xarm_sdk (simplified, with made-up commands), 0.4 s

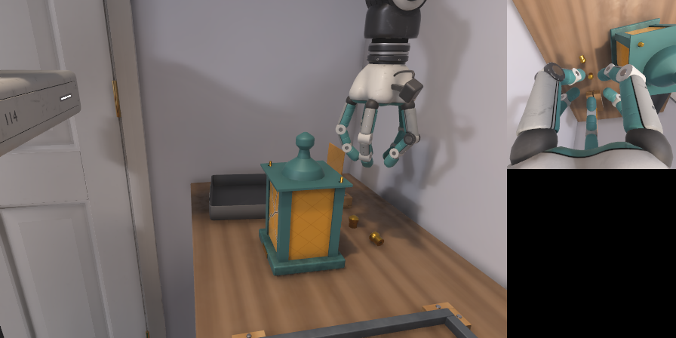R 675 15 180, 0 0 -100, -41 91 0, 43, tips 0 -30 146, 28 -9 146, 17 24 146, -17 24 146, -27 -9 146. Base. Camera 369 -463 342, 19 92 -34, 98 -19 1
arm.set_servo_cartesian([675.5, 14.8, 180.1, -179.8, 0.2, -155.9])
arm.set_gripper_position(230)
arm.move_thumb(0.0, -29.6, 146.1)
arm.move_index(28.0, -8.8, 146.5)
arm.move_middle(16.8, 23.7, 146.2)
arm.move_ring(-17.5, 23.9, 146.4)
arm.move_little(-27.4, -9.2, 146.4)
base.move(0.0, 0.0, 0.0)

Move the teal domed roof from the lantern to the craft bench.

arm.set_servo_cartesian([652.4, 14.6, 233.4, -179.8, -0.2, -202.3])
arm.set_gripper_position(232)
arm.move_thumb(0.0, -29.7, 146.1)
arm.move_index(28.3, -8.8, 146.5)
arm.move_middle(16.9, 23.9, 146.2)
arm.move_ring(-17.7, 24.1, 146.4)
arm.move_little(-27.6, -9.4, 146.4)
